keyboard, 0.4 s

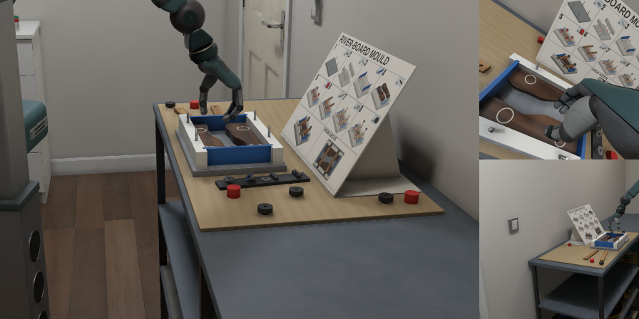R -48 420 1506, -24 96 12, 97 24 3, 37, tips 15 21 125, 21 73 126, 4 72 126. Base. Camera 1405, 1 34 94, 100 -2 0

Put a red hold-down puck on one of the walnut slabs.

> r6 w1 x1
